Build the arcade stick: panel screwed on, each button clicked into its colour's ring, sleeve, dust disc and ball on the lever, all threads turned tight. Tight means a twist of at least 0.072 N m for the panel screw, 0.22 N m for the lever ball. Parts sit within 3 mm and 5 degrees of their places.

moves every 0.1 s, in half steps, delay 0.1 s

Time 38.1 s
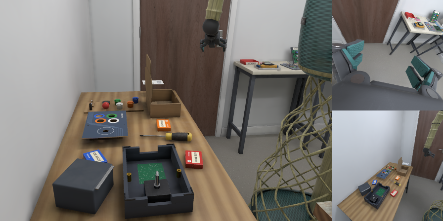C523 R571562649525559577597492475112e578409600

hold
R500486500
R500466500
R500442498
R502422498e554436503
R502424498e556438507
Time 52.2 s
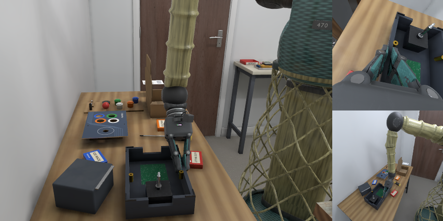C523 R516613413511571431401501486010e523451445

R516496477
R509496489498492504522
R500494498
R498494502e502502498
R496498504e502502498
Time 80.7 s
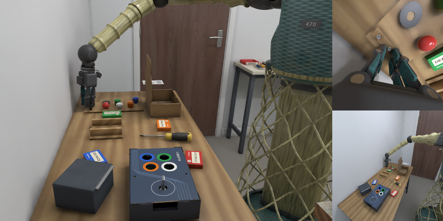C523 R407616547494600494569500427019e496488607

hold
R510500501
R510492503
R510492505
hold
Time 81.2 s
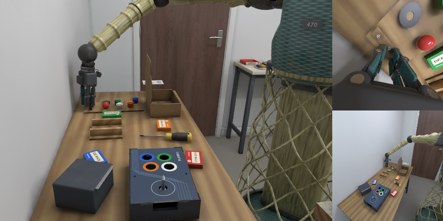C523 R408615547494600495569500428019e497489608

hold
hold
R510500499500500498481
hold
hold
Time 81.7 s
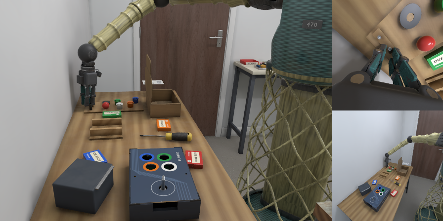C523 R408615547494600495569500428008e497489608

hold
hold
hold
R512478497500498498500
R515458489500492498500
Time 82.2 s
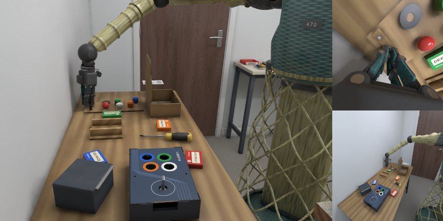C523 R407613547494600494569500428008e498489610

R527452466502474498500
R539456441506456499500
R547456422506442499500
R552456412506434499500
R554456410506432499500
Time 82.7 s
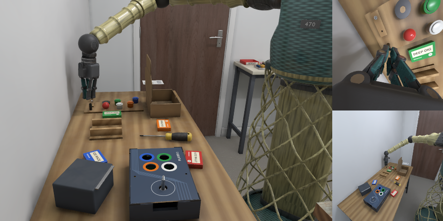C523 R415600532495600496593503462008e498488610

R552456410506432499500
R552460408506432499500
R550466406504432496500e468484451
R550474406504432496500
R550484406504432498500
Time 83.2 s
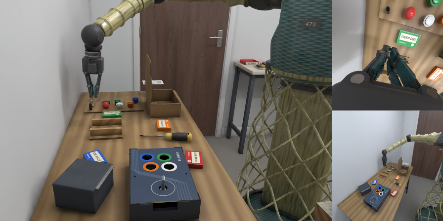C523 R428590508497600498597504525008e492482600

R549490402504432498500
R548498404504432498500
R548502404504432498500e470492429
R548502406502434496500e474496432
R546502406502434496500e476496430
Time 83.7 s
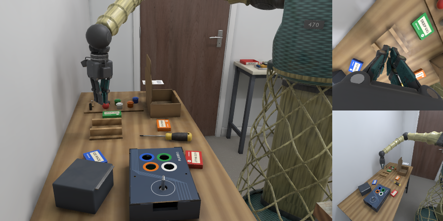C523 R442588481498600501563501578008e484476580

R542504407502432498500e478496428
R542504409502432496500e480498426
R542504409502434496500e482500424
R540506411500434496500
R537506415500432496500
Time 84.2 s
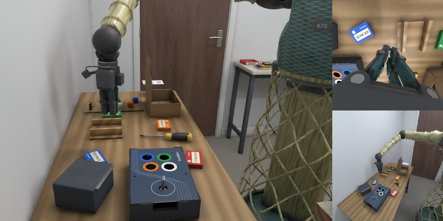C523 R456588454499600503505497600008e478473557

R537508417500432496500
R542506409500434496500e493504413
R549502402502432496500e496508407
R555500400502432496500e500504408
R555504400502432496500e504504408
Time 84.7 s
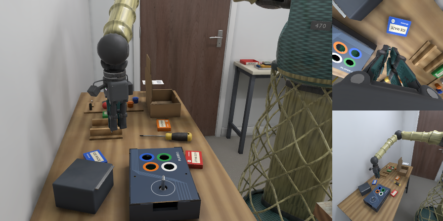C523 R467590430501600505444496583008e477473532

R551508402500434496500e506516406
R544512405501434494500e510518407
R542514409501434494500e514520409
R541518417500440496500
R539520425500448496500
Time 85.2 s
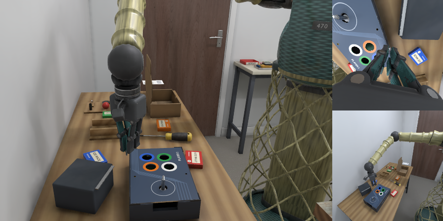C523 R480593405502600507407499536008e481478507

R528530450500466498500
R514536477500484500500
R502526496498494500500
hold
hold
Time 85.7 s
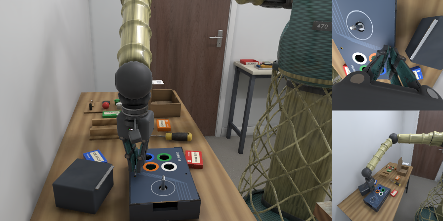C523 R484600399502600507402500520008e483482498

R502496498
hold
hold
hold
hold
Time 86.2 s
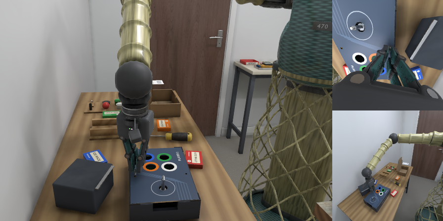C523 R484600398502600507402500520008e483481498

R500498500e497508506
R496498502e499506506
R496500504
hold
hold
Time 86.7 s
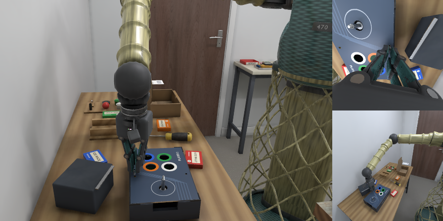C523 R483600399502600507402500520008e483482499

hold
hold
Re497512508
hold
hold
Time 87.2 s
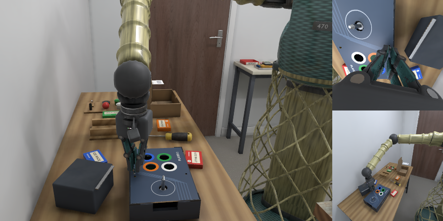C523 R483600399502600507402500520008e482484500

hold
hold
hold
hold
R502504500
R506510501
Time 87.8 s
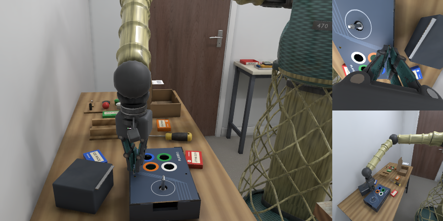C523 R483600399502600507402500520008e482484500

R506512501
R502510500
R500510500
R500510500
R502506500
